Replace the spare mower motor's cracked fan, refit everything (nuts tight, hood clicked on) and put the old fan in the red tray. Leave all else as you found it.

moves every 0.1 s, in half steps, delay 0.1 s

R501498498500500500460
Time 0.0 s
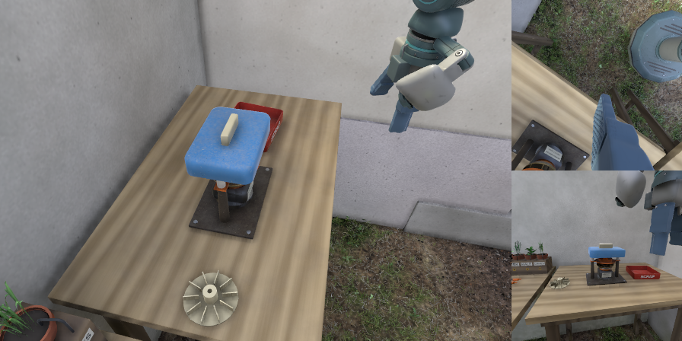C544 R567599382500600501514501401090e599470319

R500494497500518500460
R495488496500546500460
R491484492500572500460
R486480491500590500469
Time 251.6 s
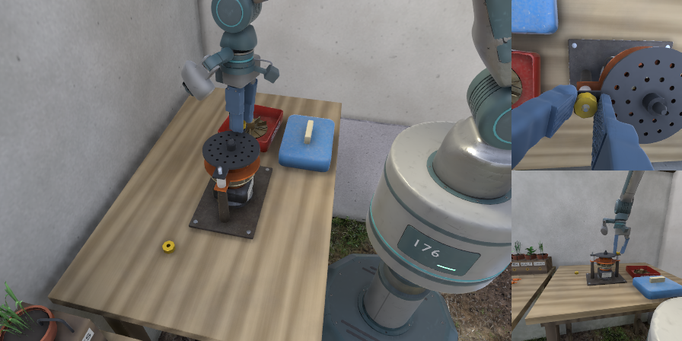C544 R488617405496600493443492418024e565495390

R496498512501614498500
R498498512503616500500
R500498513501614498500
R503498513501614498500
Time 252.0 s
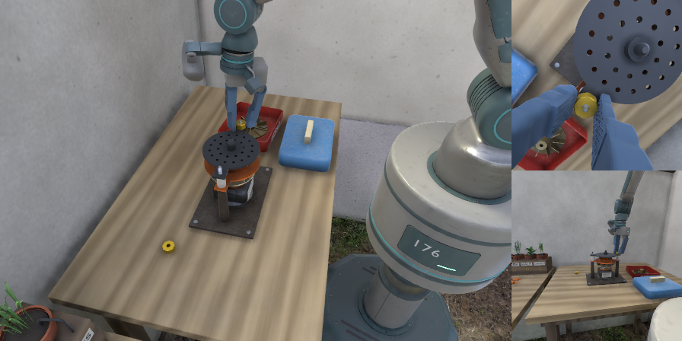C544 R486617407492600499401492491024e565494390

R506498512501614498500
R510498510501616498500
R511498509501616498500
R512496507501604498500
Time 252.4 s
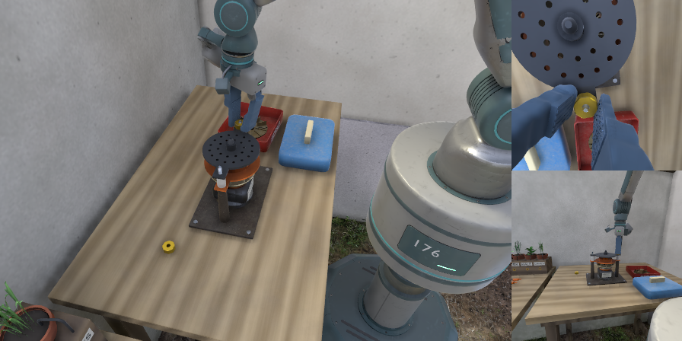C544 R487617410494600505429492570024e565494389

R512496504501586498500
R509496502500558500500
R504496501500526500500
hold
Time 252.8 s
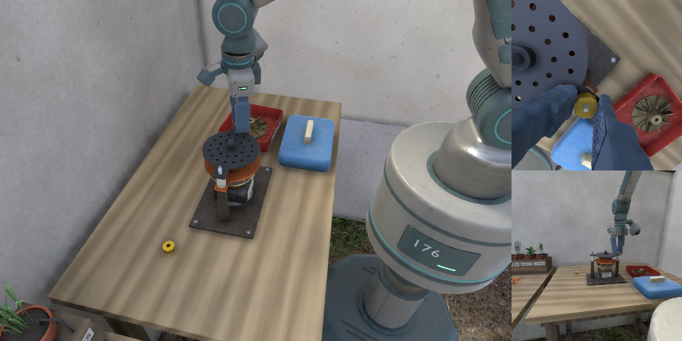C544 R489617411498600507485492599024e565494389

hold
R502496501500500500510
hold
hold
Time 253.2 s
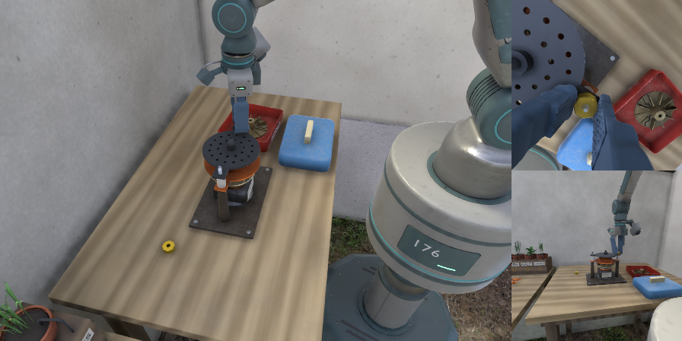C544 R489617411499600507488493599025e565495389

hold
R503498500500496500500
R502498501500478500500
R497498503500454500500
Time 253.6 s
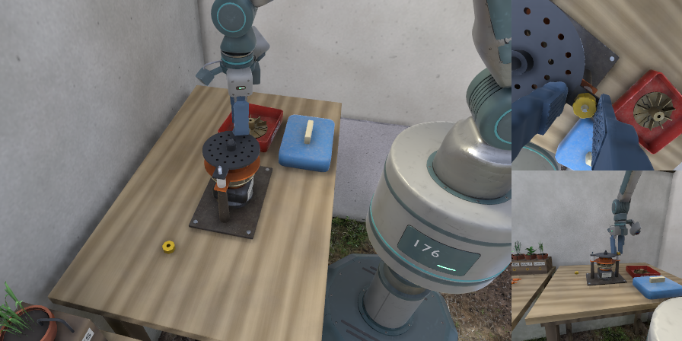C544 R489617411499600507487492599034e565495389

R493498499500422500500
R491498495502396501500
R492496491500386503500
R494496488500384503500
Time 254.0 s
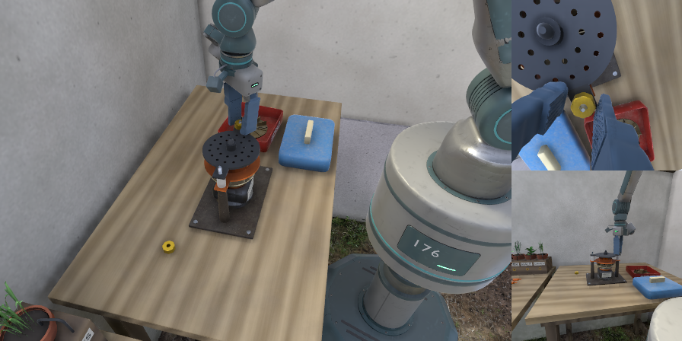C544 R487617410495600506437492577034e565495389

R496496486500384503500
R499496486499384502500
R501496486499384502500
R506498487497384503500
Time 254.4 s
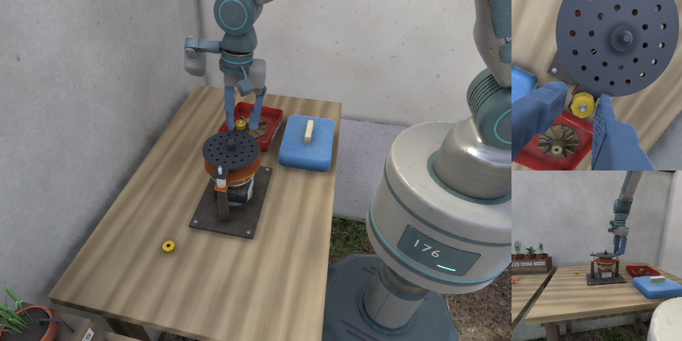C544 R486616407491600500400491501034e565494389

R510498488497384503500
R513496487499384502500
R513496490499384502500
R516496493497390500500
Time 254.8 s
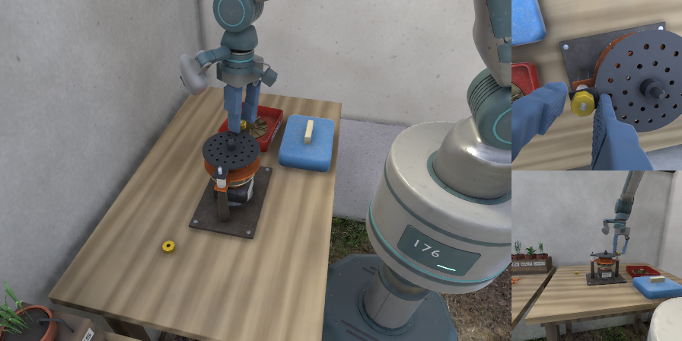C544 R487616404494600492444490418034e565494390

R516498500497412500500
R510498503497438500500
R507498503499468502500
R503498503500490500500
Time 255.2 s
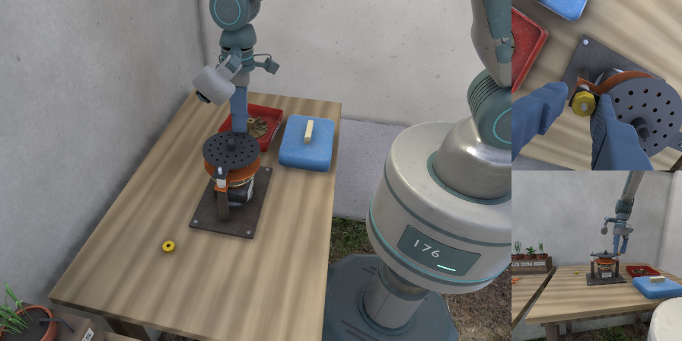C544 R489616404500599489499489401034e564495391

hold
hold
R504496501500500500466
hold
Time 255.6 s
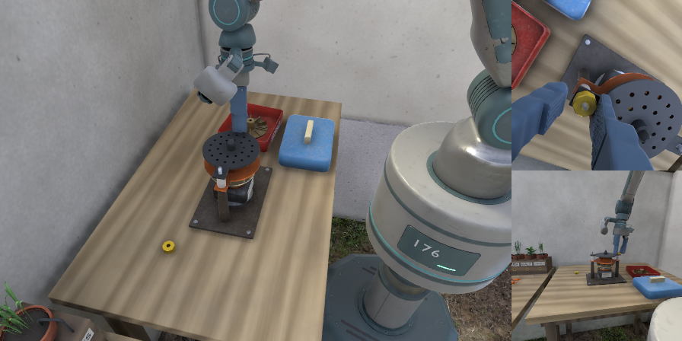C544 R489617404500599489501489401034e564495391

hold
R503498500
hold
hold
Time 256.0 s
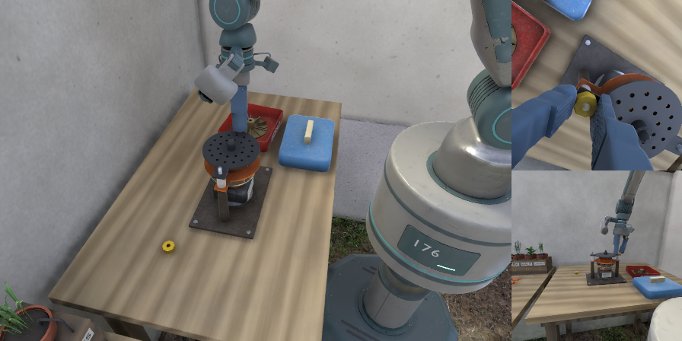C544 R490616404500599489501489401024e564495391

R501498498500506500500
R498498499500528500500
R496498499500556500500
R493498502500584500500
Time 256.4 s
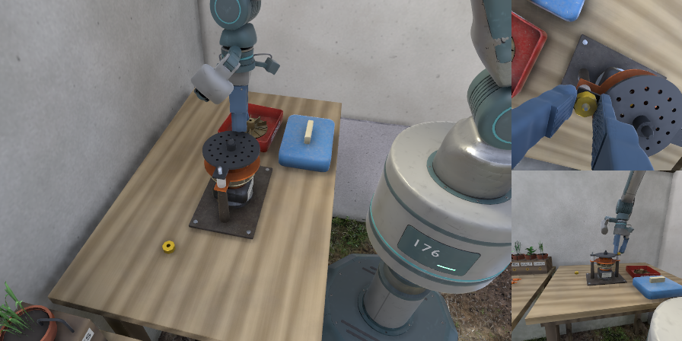C544 R489616404499599489487489402024e564495391

R492498504501604498500
R492498507501612498500
R494498508501614498500
R497498510501614498500
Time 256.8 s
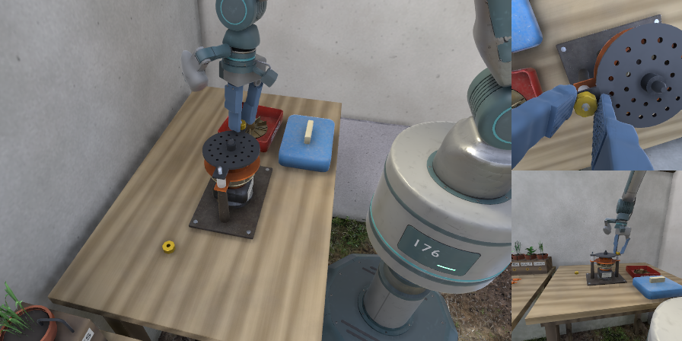C544 R487616406491599492422488439024e566494391

R498498512501614498500
R501498511503614497500
R503498513501614498500
R507498511501614498500
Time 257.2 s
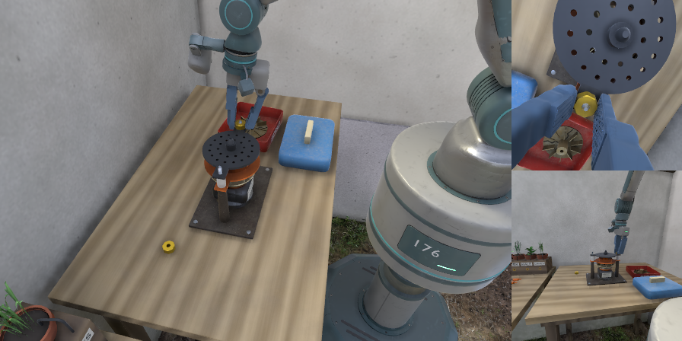C544 R486616408489599502402489518024e567493389

R508498509500612500500
R509498508500596500500
R509498508501574498500
R507500503501546498500
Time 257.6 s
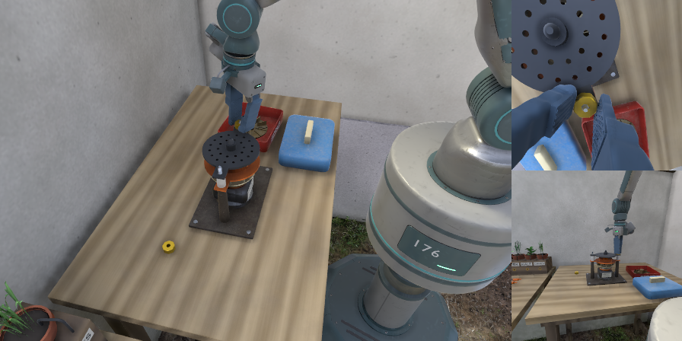C544 R488616410493599509440489579024e566494388

R504500501
hold
hold
R503500503499502502514
hold
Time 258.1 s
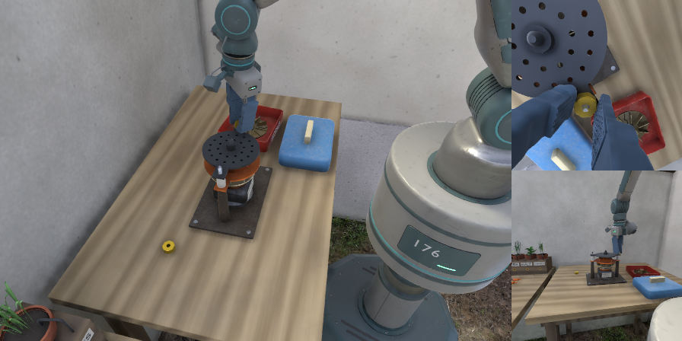C544 R488616410495599510450489586024e566494388

hold
hold
hold
hold
R503494500
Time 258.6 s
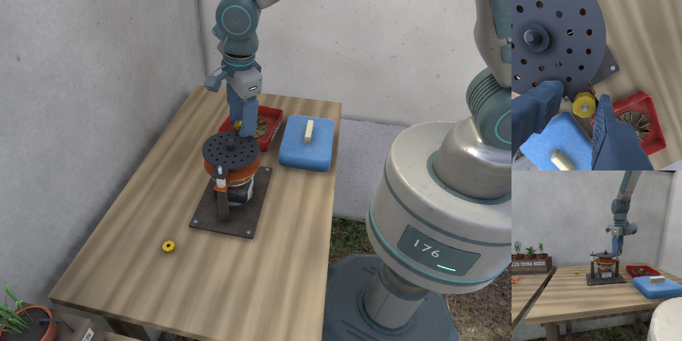C544 R488617411494599510451489587038e566494388

R502492501
R500482503
R500466503500498500500
R496444492500484500500
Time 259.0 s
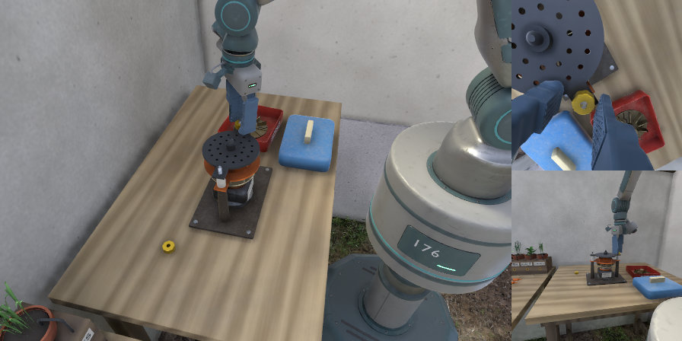C544 R488615411494599510451489587038e566493388

R489424473498460499500
R480426455498436499500
R473446445498418499500
R469470439498406499500
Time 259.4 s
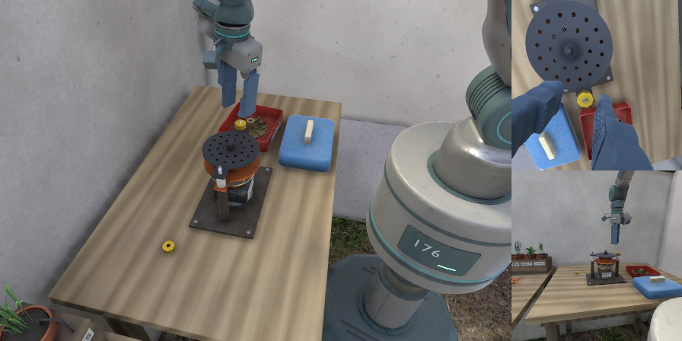C544 R484600404492599507424489564038e572490385

R469488436498404499500
R468500435498402499500
R468508435497402500500
R469516436497402500500
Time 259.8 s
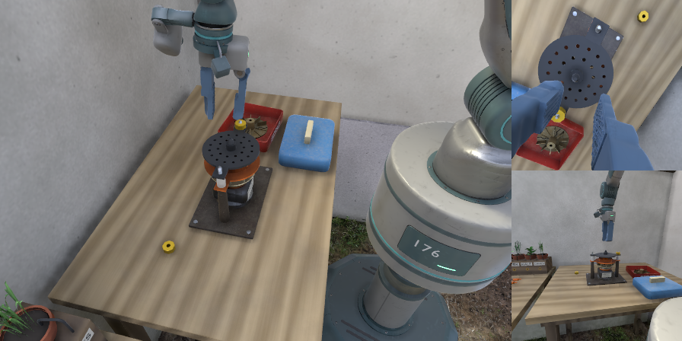C544 R476598390491600501400491496038e569492382

R471522438498402499500
R471528438498404499500
R471532438500404500500
R472538436499404502500
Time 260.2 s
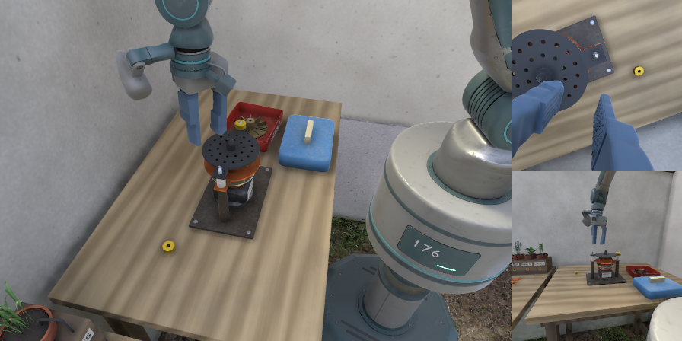C544 R469604376495600495429493430038e560497379

R472544436499404502500
R469554439500404500500
R469562439500404500500
R471572440500406500500
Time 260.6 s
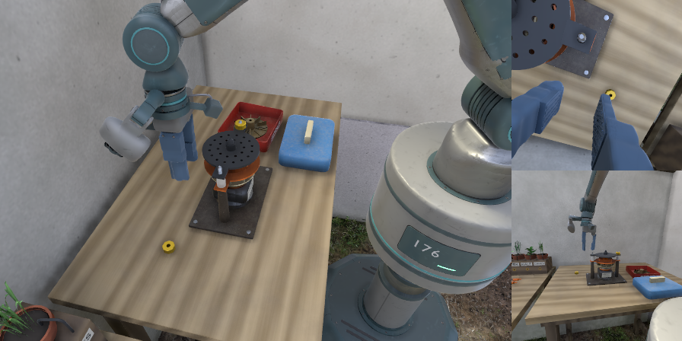C544 R463614364499600494485494401038e548505373

R474582443499408502500
R476592450499422502500
R482596462500442503500
R490582477500462503500
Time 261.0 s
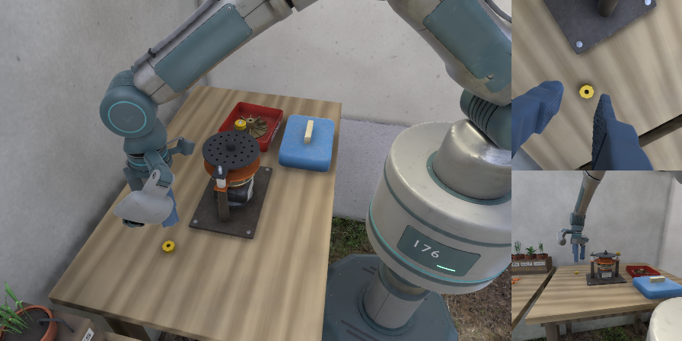C544 R456632351504600495549494413038e536519366

R498558490499482502500
R501530498499494502500
R502510501
hold
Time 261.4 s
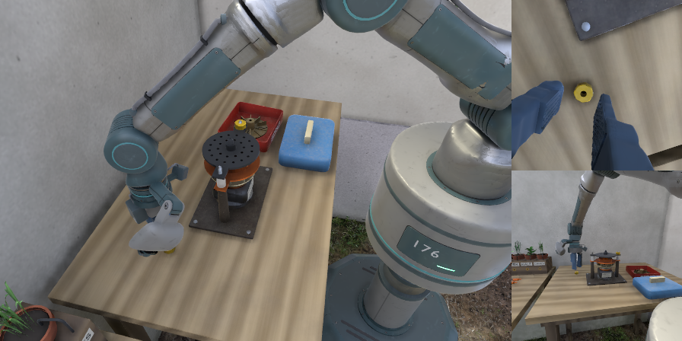C544 R455646348504600496565495424038e530527363

hold
R502510501
R500524503
R500530503
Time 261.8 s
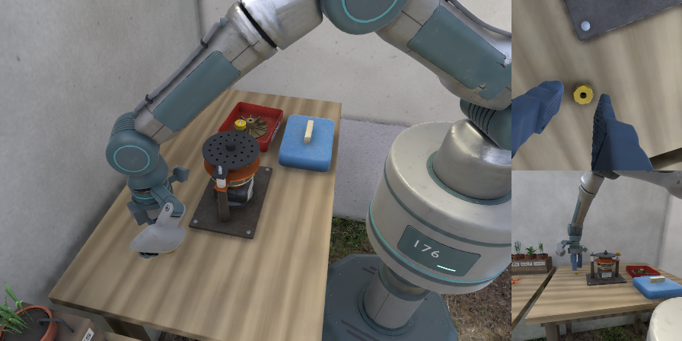C544 R455648348504600496565495424038e530528363

R502526501
R503520500
R502514501
R500508503
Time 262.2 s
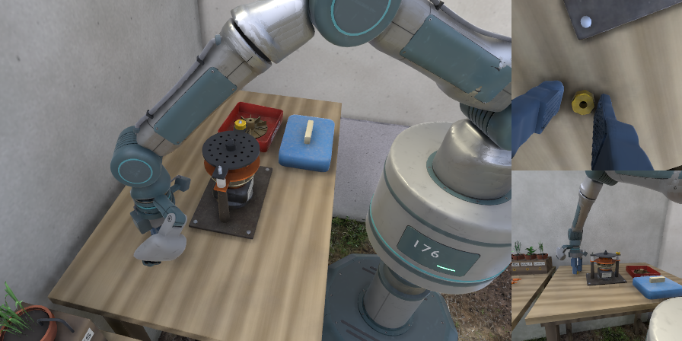C544 R454654348504600496565495424038e527531363

R500504503
R500500503
hold
hold
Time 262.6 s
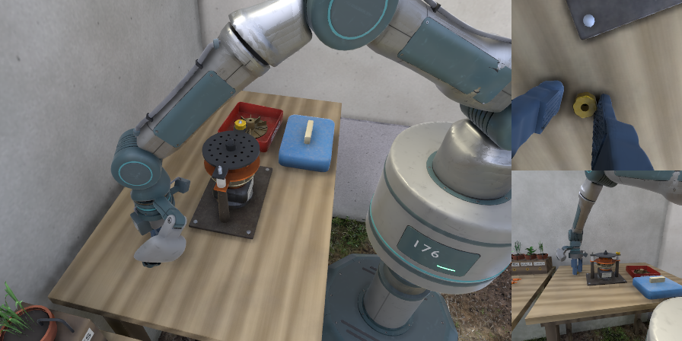C544 R454656348504600496565495424038e527533363

hold
R503498500500500500462
hold
hold
hold
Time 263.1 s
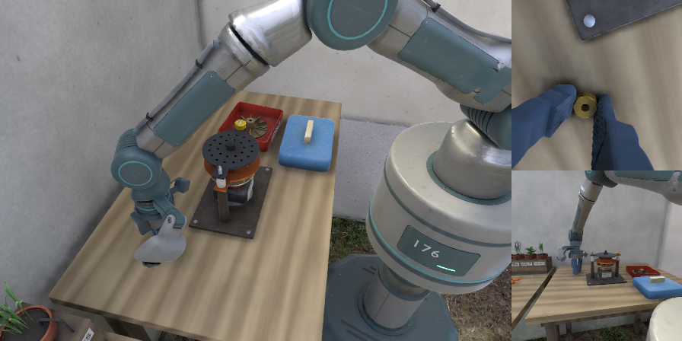C544 R454656348504600496565495424024e527533363

hold
hold
R504486501
R504468501
R504436501499496502500
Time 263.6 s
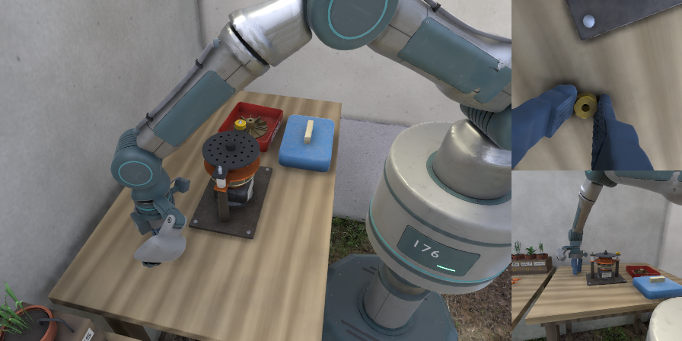C544 R454655348504600496565495424024e527532363

R505406504499492502500
R511386509500480500500
R517380514501468498500
R525384520501450498500
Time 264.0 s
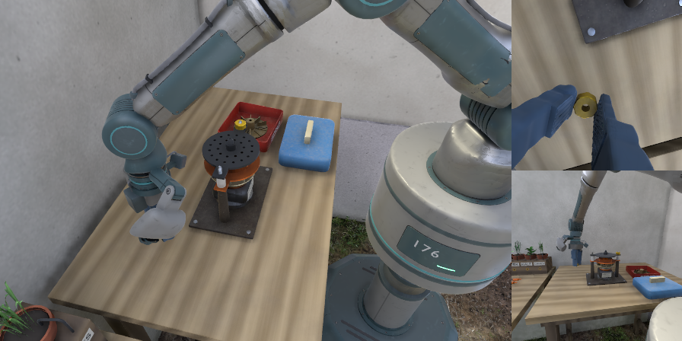C544 R455640349503600496568495427024e534522365

R534392528501428498500
R540410533500412500500
R542432537498406499500
R544454538500404497500
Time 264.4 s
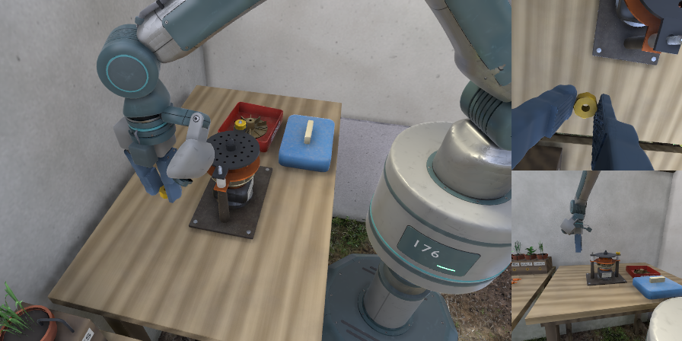C544 R461614355504600498596496472024e545509368

R544470538501402498500
R544482538502400501500
R544492538500400500500
R544502538500400500500
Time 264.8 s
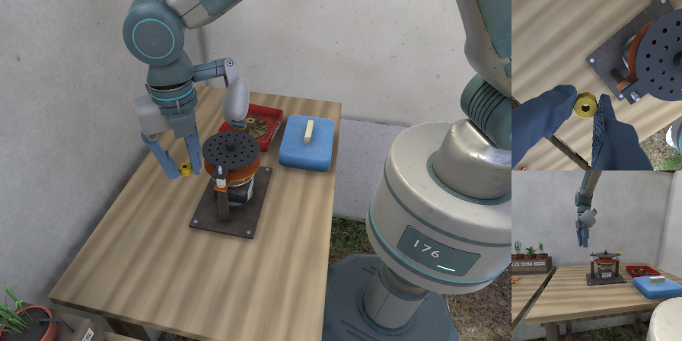C544 R470607363504600502589495545024e554501371

R542508537500400500500
R538512533502410501500
R531512528502428501500
R522508518500452500500
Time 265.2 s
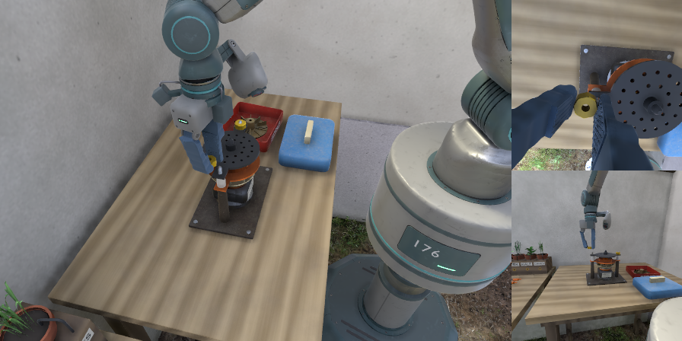C544 R479609370502600504537495593024e560497374

R512502507501478498500
hold
hold
hold
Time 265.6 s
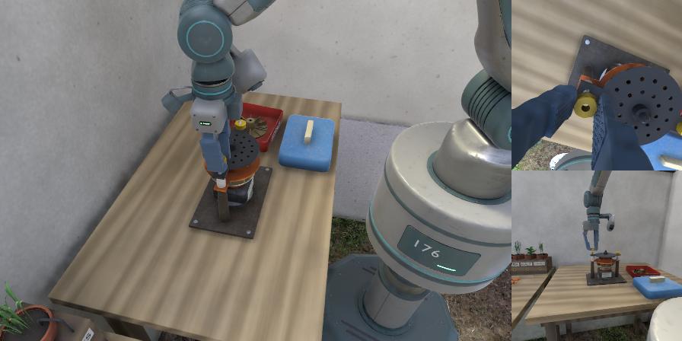C544 R481611373501600505515495599024e562496374

R502506501
R502514501
R503518500
R503516500
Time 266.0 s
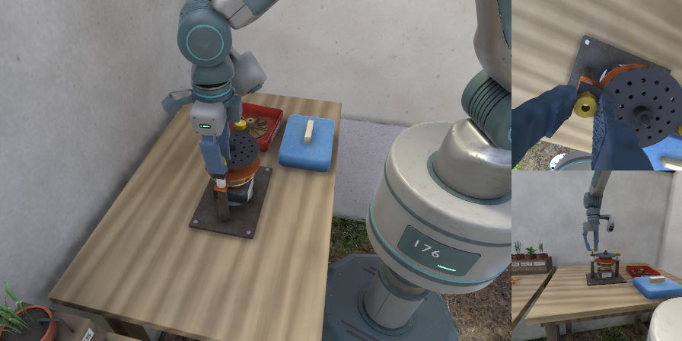C544 R481613373501600505516494599024e561496374

R503514500
R503510500
R503506500
R503500500499500502500
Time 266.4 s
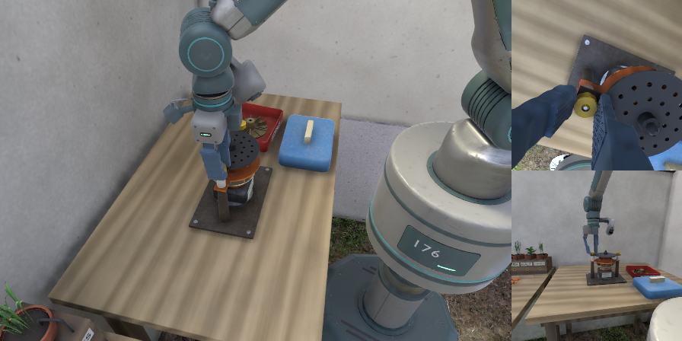C544 R481616373501600505516494599024e559497374

hold
hold
R506500499499530502500
R510500498499562502500
R511500496500588500500
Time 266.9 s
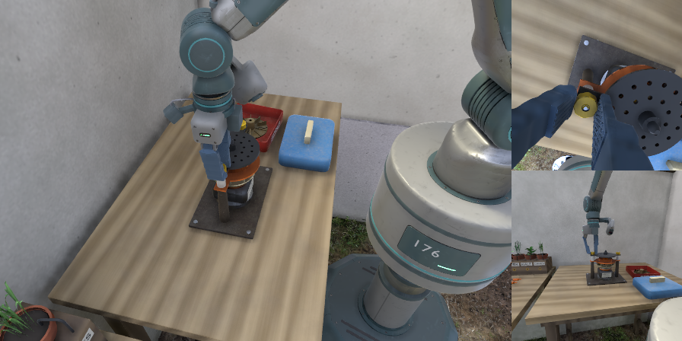C544 R481616373501600506518494598024e559497374

R512500494498606499500
R510500490500614500500
R509500489500614500500
R507500488500616500500
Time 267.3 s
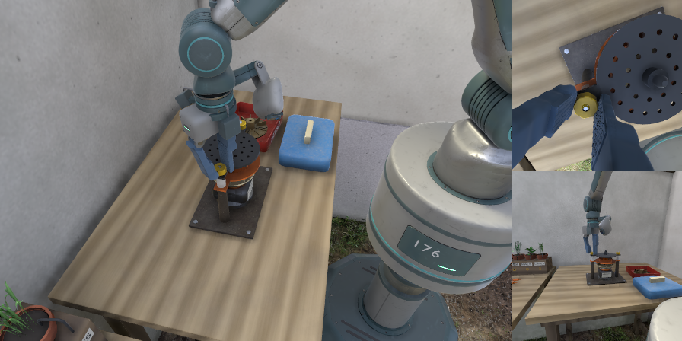C544 R483616371504600503583495555024e559497374

R504500488500616500500
R502500488500616500500
R499500489500616500500
R496500489500616500500
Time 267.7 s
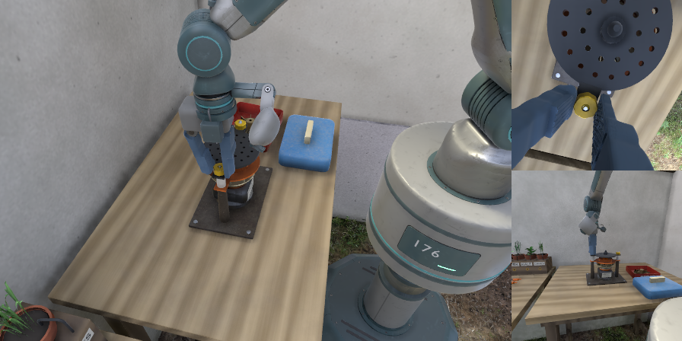C544 R483616369505600499596495472024e559497374

R495500491500616500500
R492500494500616500500
R491500495500616500500
R490500500500616500500
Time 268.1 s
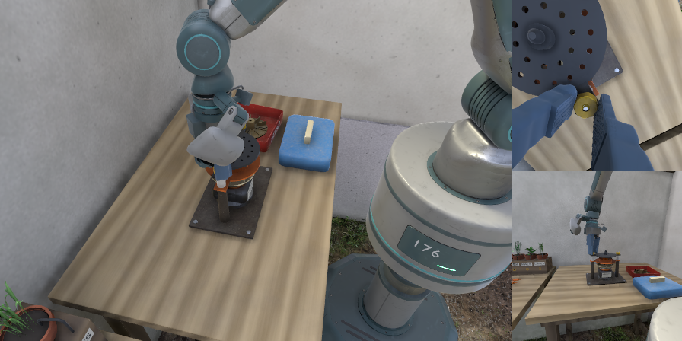C544 R482616367503600496550495414024e559497374

R490500502502616501500
R492500504502616501500
R492500507502616501500
R494500508500616500500
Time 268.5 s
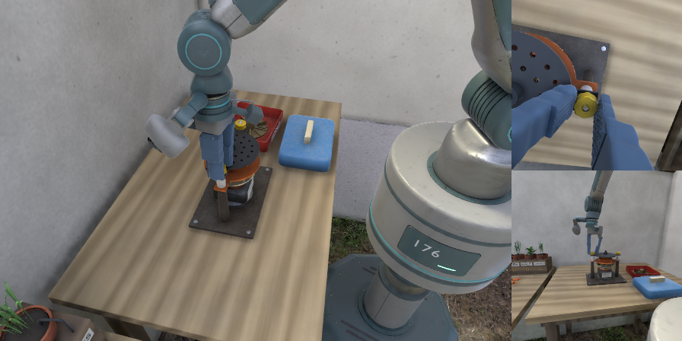C544 R479616367498600495467495406024e559497374

R496500512501616498500
R498500512501616498500
R500500513501616498500
R504498514501616498500
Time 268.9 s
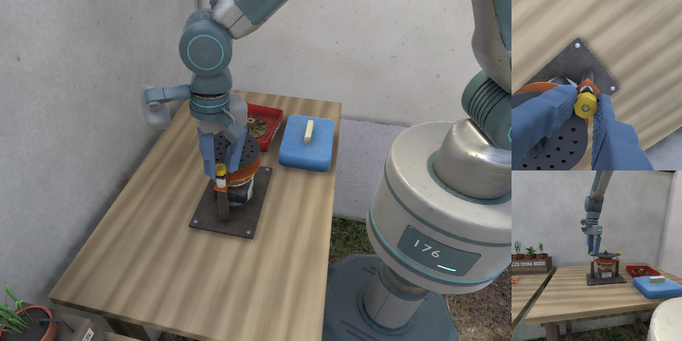C544 R477616369495600498403494475024e559497374

R507498513501616498500
R508498512501616498500
R510498510501610498500
R512498507501594498500
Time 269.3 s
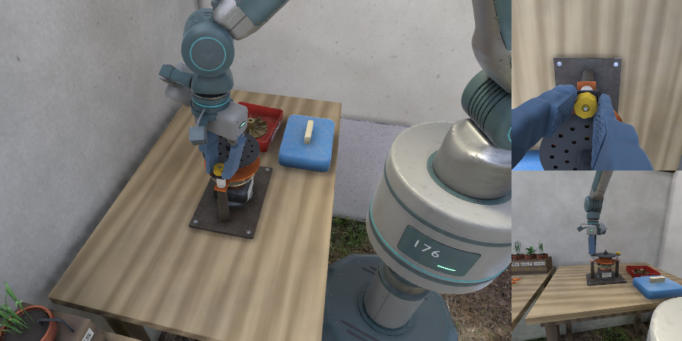C544 R478616371495600503419494558024e560497374

R511498506501574498500
R507498503501542498500
R504498501500514500500
hold
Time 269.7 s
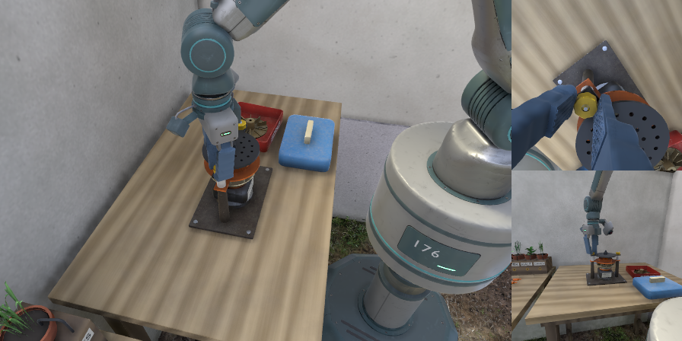C544 R479616372498600505461494592024e559497374

hold
R503498500500500500510
hold
hold
hold
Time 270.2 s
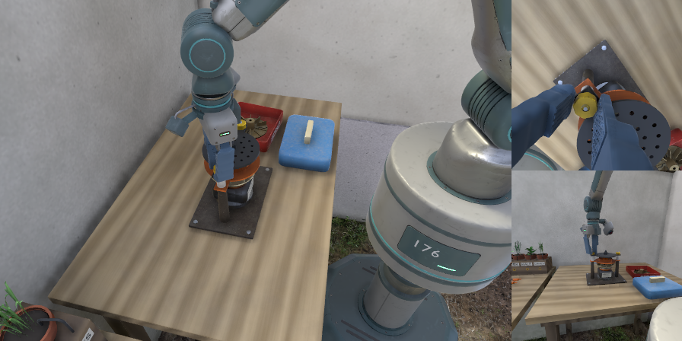C544 R479616372498600505462495592033e559497374

R502498501500488500500
R499498502500466500500
R493498499500438500500
R492496494500408500500
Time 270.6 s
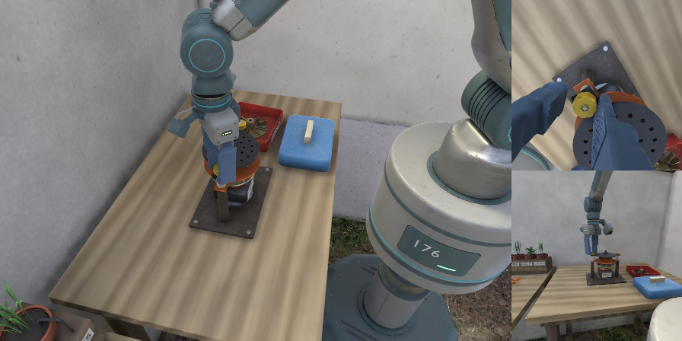C544 R479617373497600505451495587034e559497374

R493496489497388500500
R497496487497382500500
R499498489499384502500
R501498486499384502500
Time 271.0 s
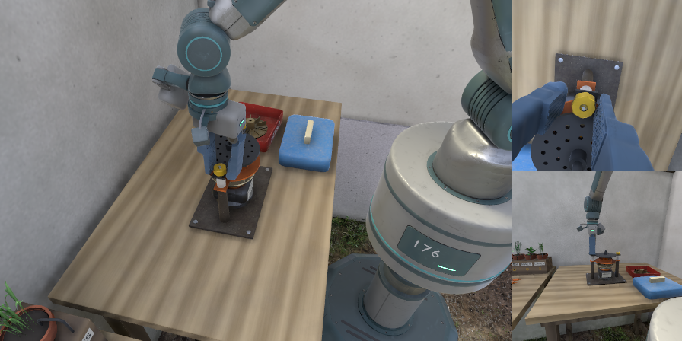C544 R477616371496600502408495538034e559497374

R504498485499382502500
R509496486499382502500
R513496487499384502500
R514496489500384500500
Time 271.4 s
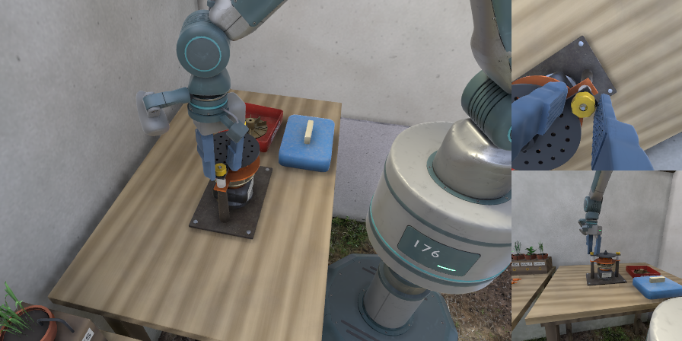C544 R477617368496600498412495452034e559497374

R515498494500382500500
R517498498498382499500
R520498501498384499500
R519496502499384502500
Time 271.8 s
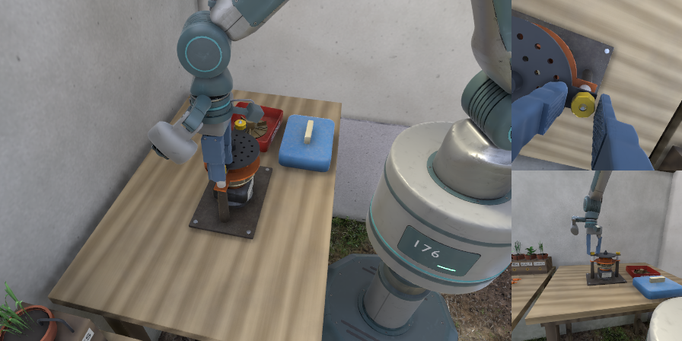C544 R480617366500600496492496400034e559497374

R516496505499382502500
R514496509500382500500
R511498512500384500500
R509498515500384500500
